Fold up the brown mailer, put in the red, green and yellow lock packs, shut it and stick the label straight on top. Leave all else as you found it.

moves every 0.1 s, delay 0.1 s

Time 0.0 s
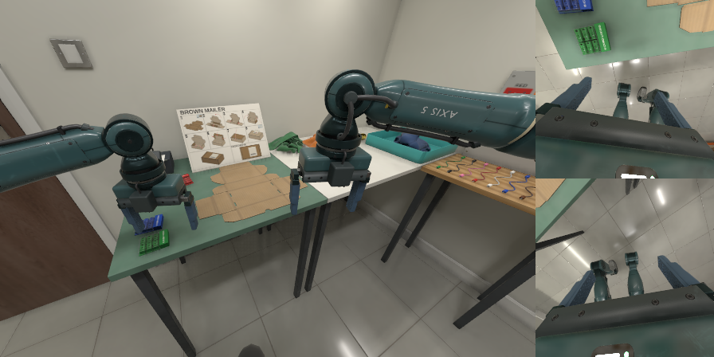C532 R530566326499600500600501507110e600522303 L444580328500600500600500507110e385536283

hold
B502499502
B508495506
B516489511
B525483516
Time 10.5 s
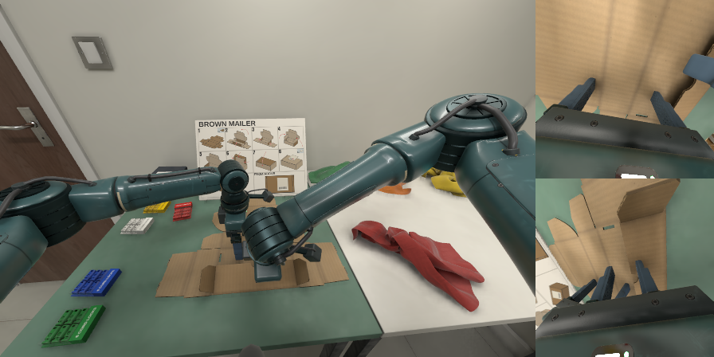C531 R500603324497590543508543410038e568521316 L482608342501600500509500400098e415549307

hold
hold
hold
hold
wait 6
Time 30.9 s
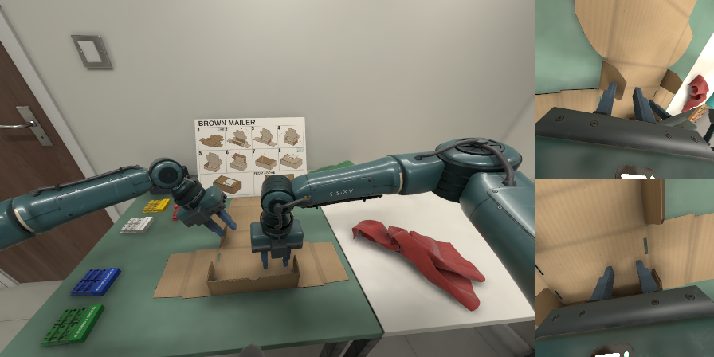C531 R506609323500600500600500510039e579536317 L476597342550587506586450509030e390553290

L513515502
L509515502
L504516501
L502511501
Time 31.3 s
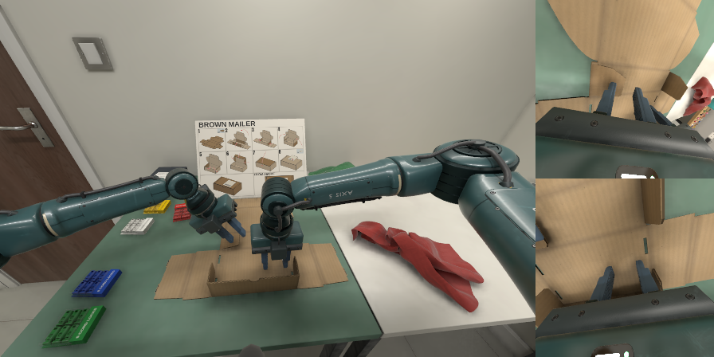C531 R506610323500600500600500510039e579537317 L481604342550587506586450509030e394556293

L501508501
L501508501
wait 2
L499500501495502501500
L497492500489505503500
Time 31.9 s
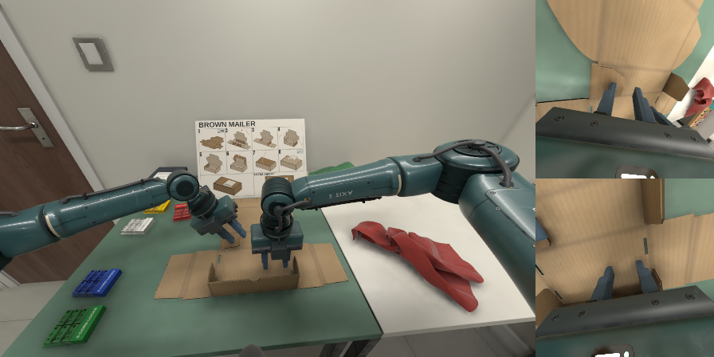C531 R506610324500600501600500510039e579537318 L481605342549587505586450509029e394556293

L491488502482508507500
L485487503476510509500
L481493504474510511500
L480501504476509513500
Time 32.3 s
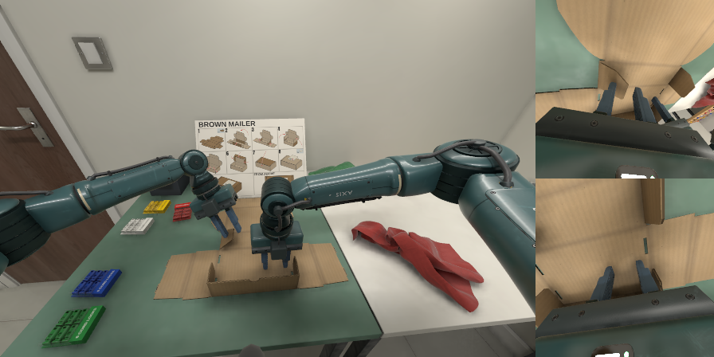C531 R506610323500600500600500510039e579537317 L477600342538588473592463511030e403553300

L480507504480506513500
L482512504485503513481
L487514503490501511500
L493513502494501508472
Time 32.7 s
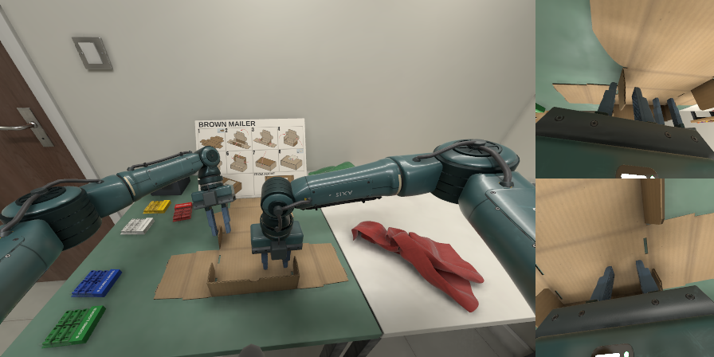C531 R506610323500600500600500510039e579537317 L469603344519583447598484511023e419552307

L496509501497501504500
hold
hold
L500501501502499501500
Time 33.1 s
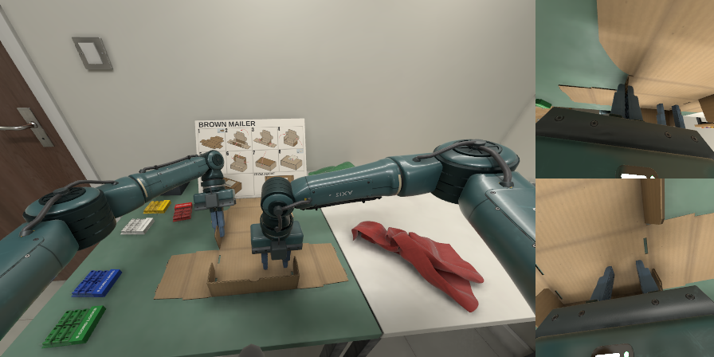C531 R506610323500600500600500510039e579537317 L468605344515581444599489510002e424554309

L500499500511499502500
L500496498521499502500e462482489
L500494496526500502500e457480484
L500494495528500503500
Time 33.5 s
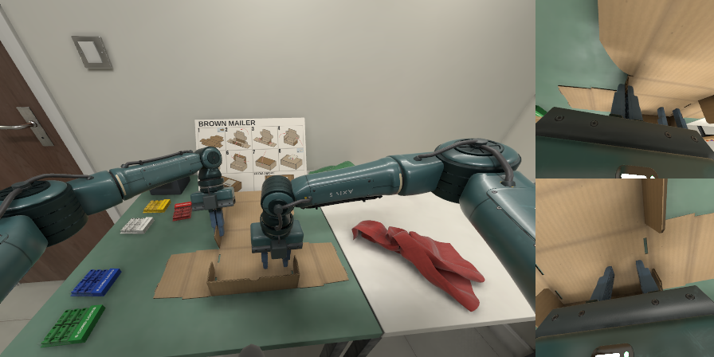C531 R506609323499600500600500510039e579536317 L468602343513592463599490508002e415548307

L501494494529500503500
L501495492529500502500
L501497491529501503500
L501499491528501503500
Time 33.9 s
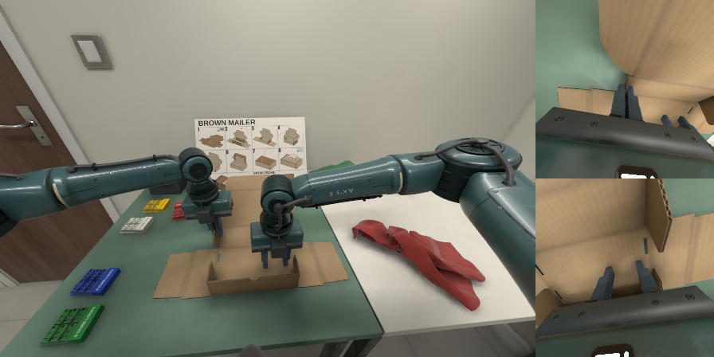C531 R506609323500600500599500510039e579536317 L468600340508599507600492505002e400542299

L501502490528501503500
L502505489528501503500
L502508488527501504500
L502511488526501504500
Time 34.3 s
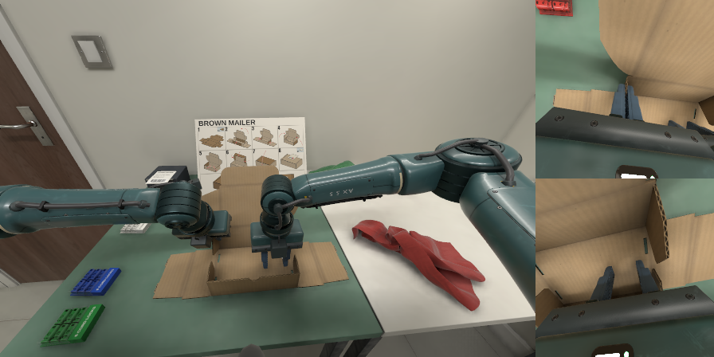C531 R506609324500600501599500510039e579536318 L468598337503586551600495502002e394541293

Re499505501 L502514489526501504500e507519506
R500511500e500505501 L502516489526501504500e512524510
R499497500e500496500 L502516493517501502500
R499478500499500501517e504486497 L502514498505501501500
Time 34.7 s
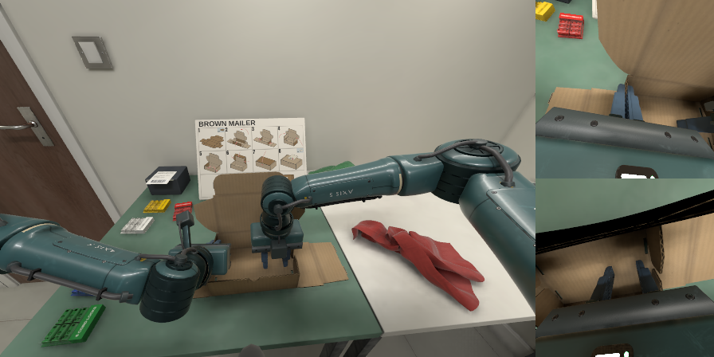C531 R506609324500600500599500510039e579537318 L469599332499556583600500501003e396548295

R501460500500500502500
R506455500500500503500
R519467502499500503500
R535484505499500502500
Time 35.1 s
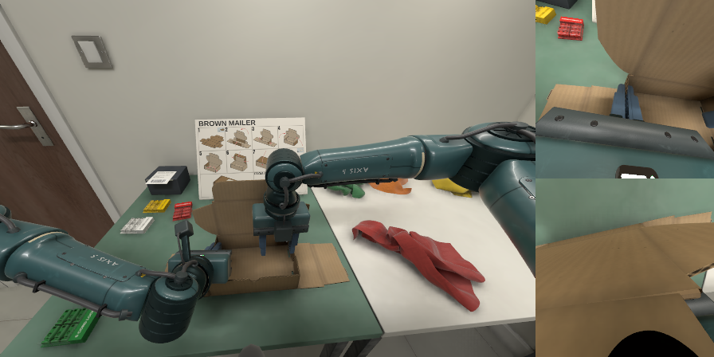C531 R508593323496600500599504510056e582530315 L469600331500554584600499501002e397550296

R544496506499500502500
R546501506500500502500
R545509506500500502500e541509475
R542518505499500502500e536511475
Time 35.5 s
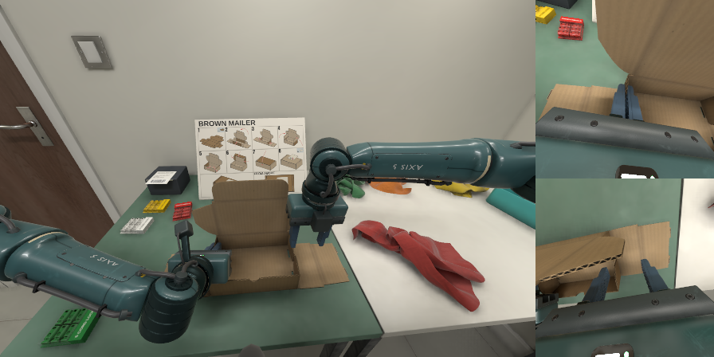C531 R526592325493600500599507510056e600531307 L469600331500554584600499501002e397551296

R538526505499500502500
R534531505499500502500
R523524503
R509511502
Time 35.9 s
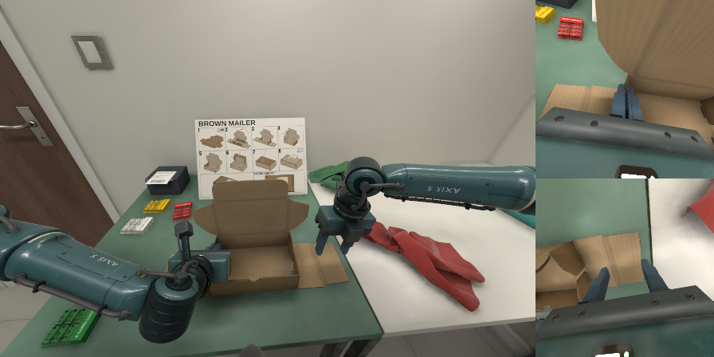C531 R542602327490599499599510510056e614537296 L469600331500554584600499501002e397551296

R501502501
hold
hold
R499506499500501500500
R498513497500503500500
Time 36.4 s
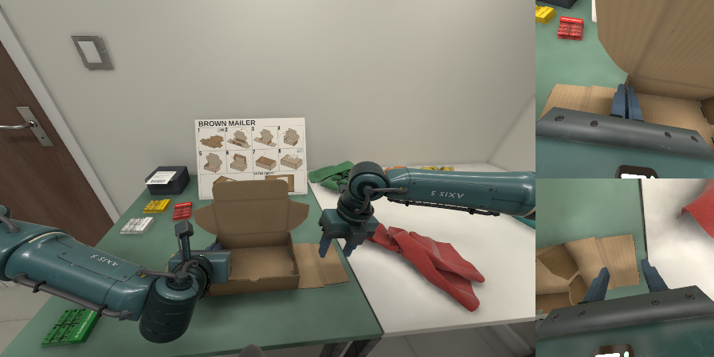C531 R543604327490599499599510510056e615539295 L469600331500554584600499501002e397551296

R498515497
R498513499500501500500
R496508500
R494503500
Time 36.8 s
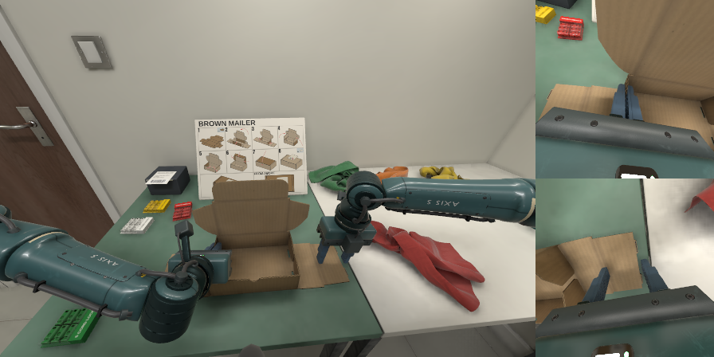C531 R542609326490599499599510508056e615541296 L469600331500554584600499501002e397550296

R492501500
R492501500
R492496500
R491489500
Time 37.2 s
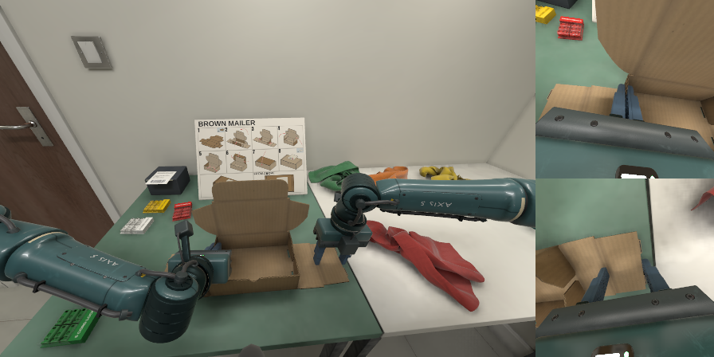C531 R541609325491600499599509507059e613541297 L469600331500554584600499501002e397551296

R490483500
R488482500500500503485
R487483500
R487485500500499503472e495489503
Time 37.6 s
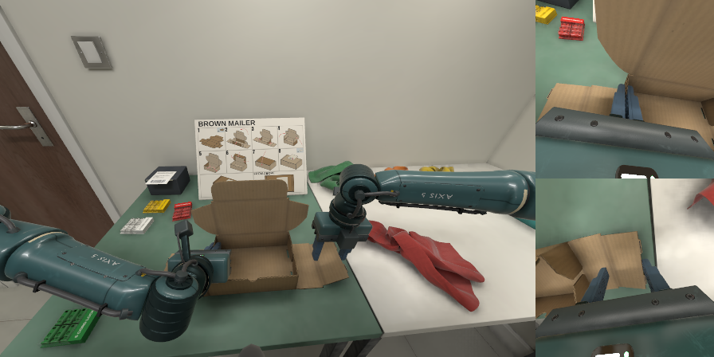C531 R539603325492600499599508506058e612538298 L468600332499554584600500501002e397550296

R495489501500499506500e505495494
R510497502500499509474
R525502510505500514500
R532501518511502519478
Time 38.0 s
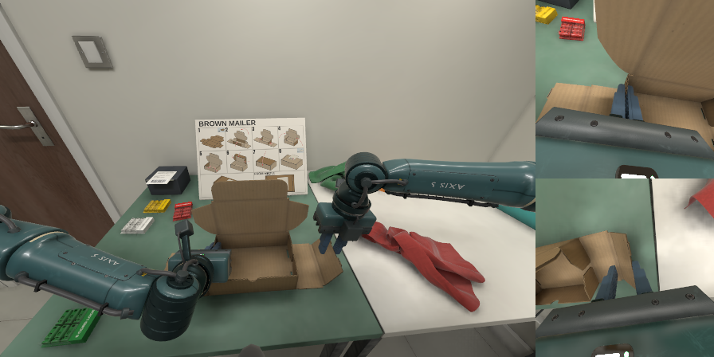C531 R540598325487599499599513507022e615537295 L469600332499554584600500501002e397550296

R529506522515505521500
R521514522516506520500
R512513515511505513500
R505506507505502506500
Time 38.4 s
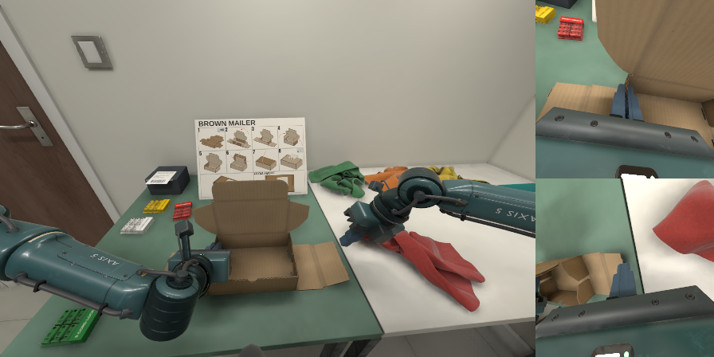C531 R551601333460589520592540507000e629545274 L469600332500554584600499501002e397550296

hold
hold
R493508501504503508500
R487513502509506515510
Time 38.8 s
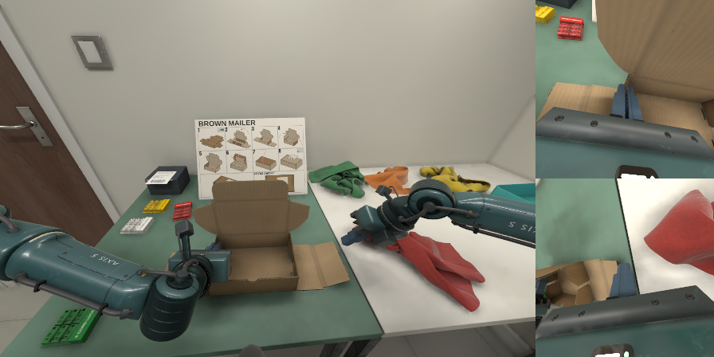C531 R552602335456586525589544507000e631546270 L469600332500554584600499501002e397550296

R484509501511508515500
R482500499510508511524
R477490497507505509500
R474484496503502507524
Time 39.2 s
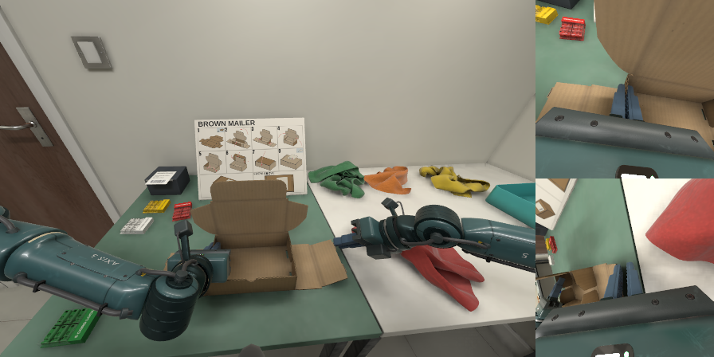C531 R548604336444572542580559505014e633548264 L468600332498554584600500502002e397551296

R473482495500500503500
R474480496499499500520
R470479498e491494527
R465484499500500500510e487493534
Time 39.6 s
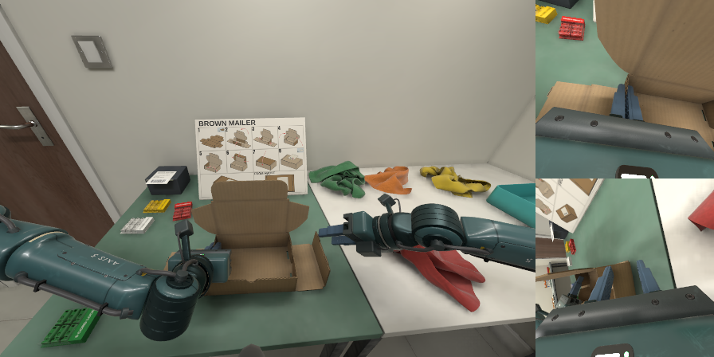C531 R538595334441566546576564506046e632547267 L469600332499554584600500501002e397550296

R461491499
R460498498
R465505498
R474510498
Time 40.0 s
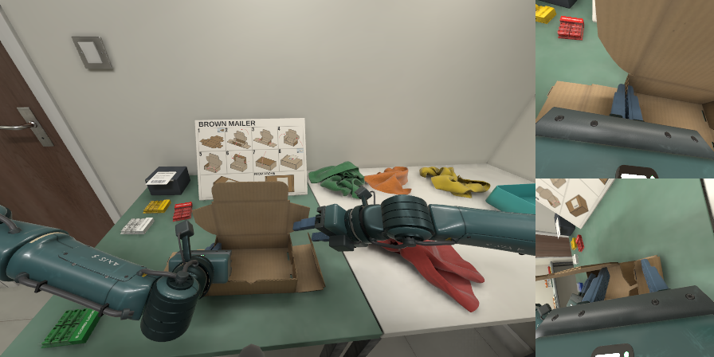C531 R522591333441567546577564506057e625546283 L469600332499554584600499501002e397551296

R481513499501501500500
R485513500502502499493
R491512500504503493500
R496510500506503486490
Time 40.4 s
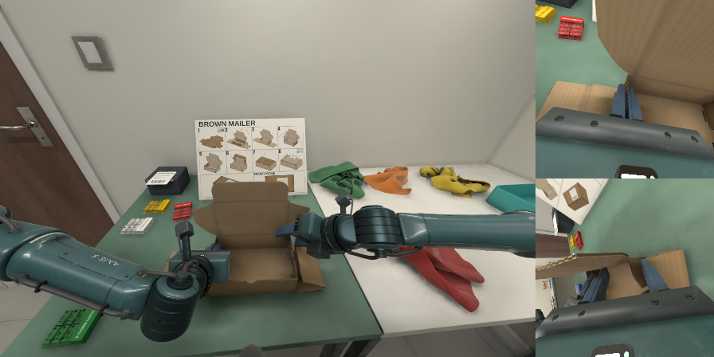C531 R513595332442566548577563506056e618550293 L469600332499554584600499501002e397551296

R499510500507504483500e475497525
R500511501509504482496e471498526
R501511501510504482500e469500525
R501511500510504482493e466502524
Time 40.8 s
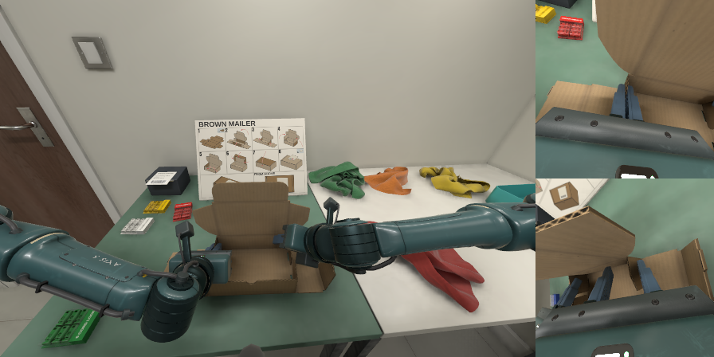C531 R512600332461572558590543507042e607550303 L469600332499554584600499501002e397551296

R502509501509503482500e466501521
R502509500507502483486e468499518
R505506501505501484500
R506502500502500486482
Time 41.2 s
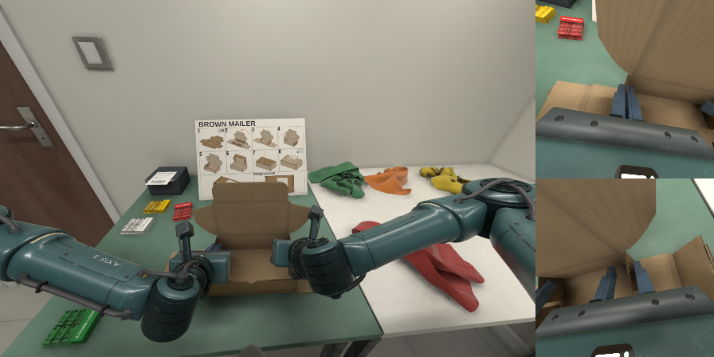C531 R513603332483570569598517507027e593550312 L469600332499554584600499501002e397551296

R507499501500500490500
R505497501499499494486
R503498501
R500499500
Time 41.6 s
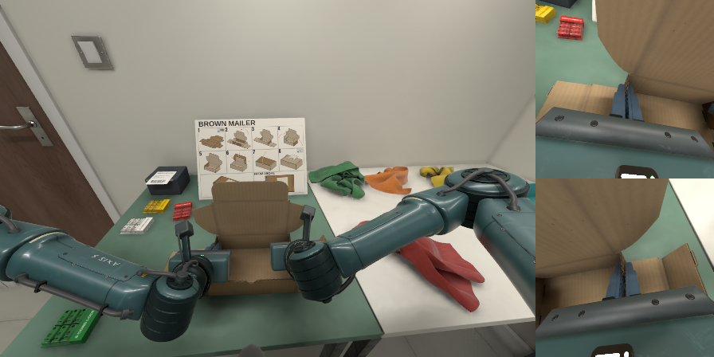C531 R516603332495571571600500507003e588548314 L469600332500554584600499501002e397551296

R500500500500500500500
hold
hold
R499500500500500500524
hold
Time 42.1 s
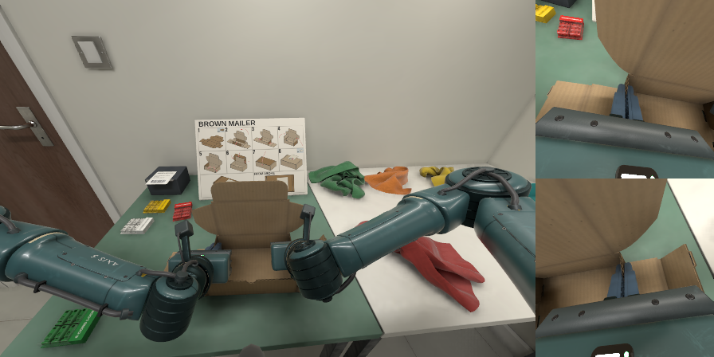C531 R516603332495571571600500507002e588547314 L469600332500554584600499501002e397551296

hold
hold
hold
hold
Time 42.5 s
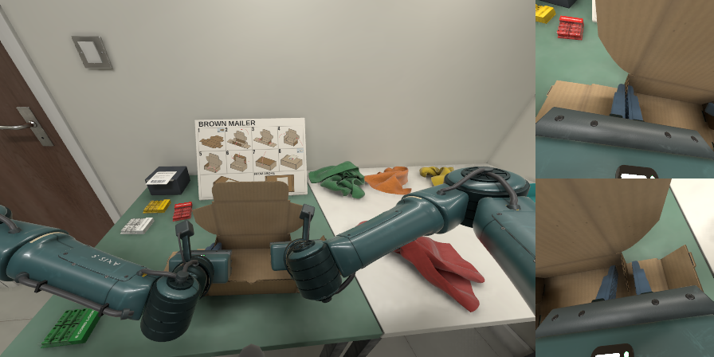C531 R515603332495571571600500507026e588547315 L469600332500554584600499501002e397551296

R501499500500500500514
R501491499
R501482497498500501529
R504476492491501504500
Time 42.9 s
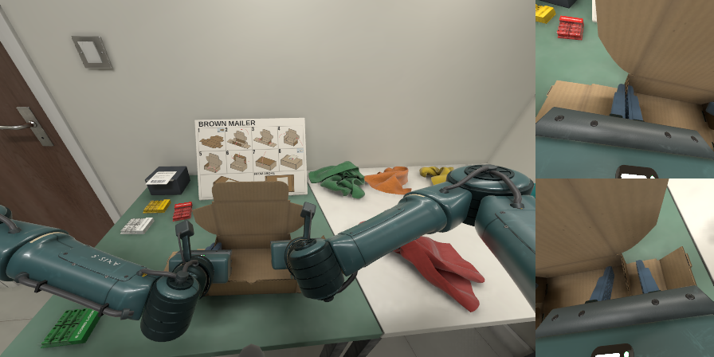C531 R516600331495571571600500507044e588546315 L469600332500554584600499501002e397551296

R509474486485502507500
R515478487482501510500
R520484491482499511500
R525491497483497512500
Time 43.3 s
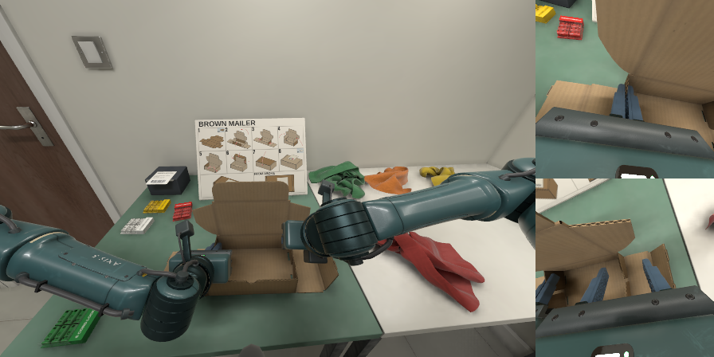C531 R521590326487583554599513504060e599541309 L469600332500554584600499501002e397551296

R528495500483496513500
R528499501483496514500
R523503501484496514500
R513514500487496511500
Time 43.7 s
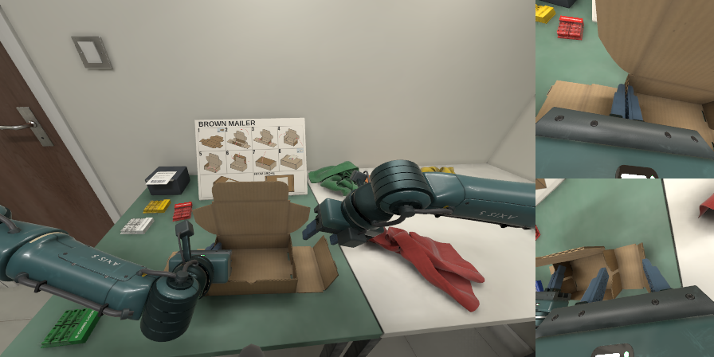C531 R532588326468589531594533504060e620543290 L469600332500554584600499501002e397551296

R503526498489496507500
R493535496490496504500
R487536496493496503500
R490523497496498501500
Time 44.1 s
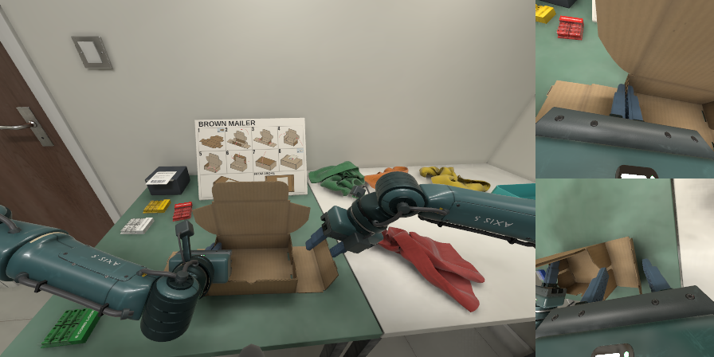C531 R532599325457589515590543503060e624548284 L469600332500554584600499501002e397551296

R497509499
hold
hold
R498497503500501508514
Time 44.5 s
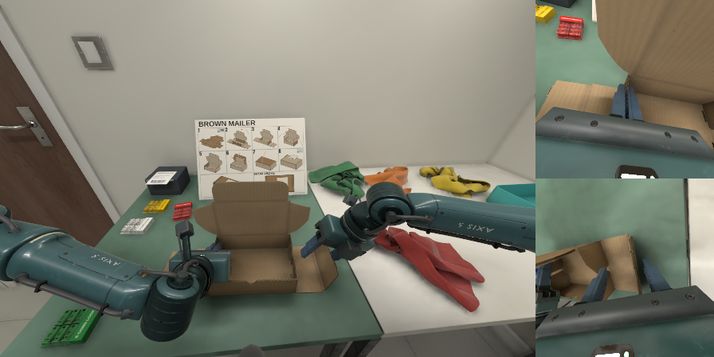C531 R531603324456589512590544503060e622550286 L469600332500554584600499501002e397551296

R495494505500501516520
R494494503499501519500e511503481
R493495502499500518500e509502484
R493497501500500512500
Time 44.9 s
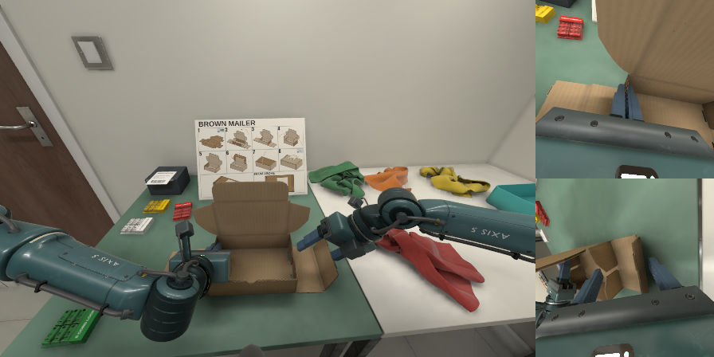C531 R528601325438578513578562501080e626552281 L469600332500554584600499501002e397551296

R492497501500500505500
R492492500
R492487500
R490484500
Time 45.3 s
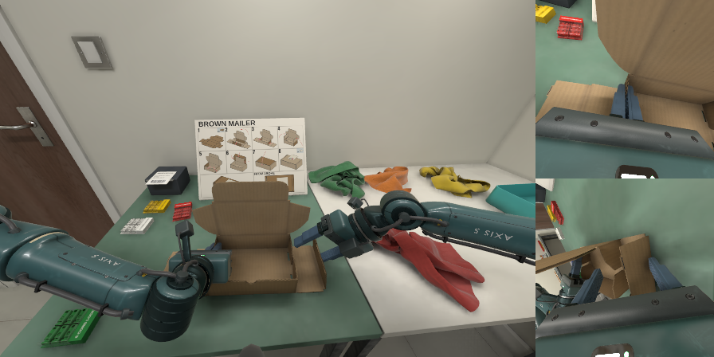C531 R526598325433573513574568501081e626552279 L469600332500554584600499501002e397551296

R488483500500500499500
R485484500500500497500
R483486500500500496500
R484489500
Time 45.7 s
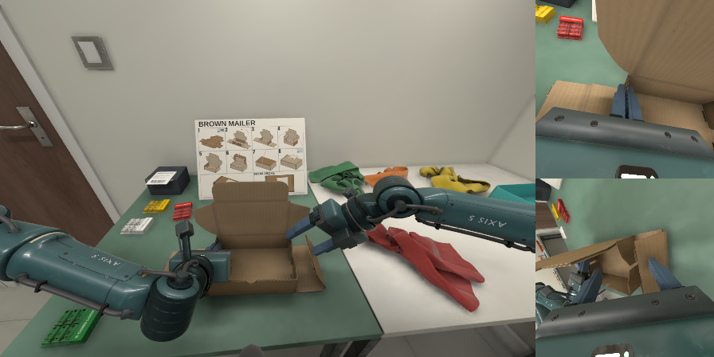C531 R520591325435575513576565502081e624550284 L469600332500554584600499501002e397551296

R489493500
R505497502501501502500
R520501504503503504500
R527511505504504505500
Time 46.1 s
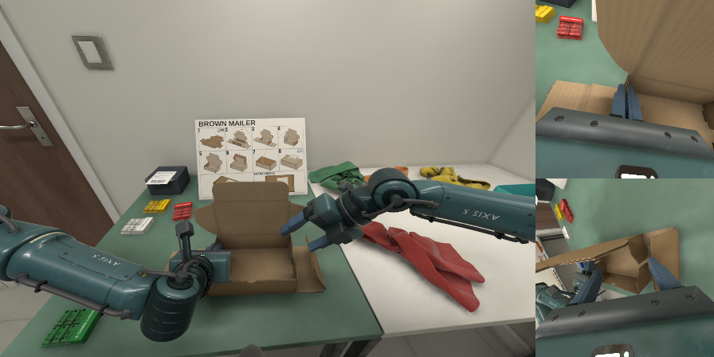C531 R519588325435575514575566502080e622549287 L469600331500554584600499501002e397551296

R524521506505504505500
R514527506505505504500
R505527505504505502500
R501517504503503501500
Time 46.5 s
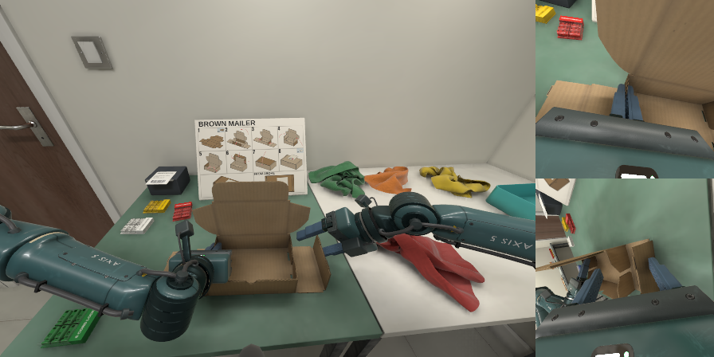C531 R527597327432569524571570501080e628552276 L469600332500554584600499501002e397551296

hold
R500501501500500500500
hold
R500501500499500498484
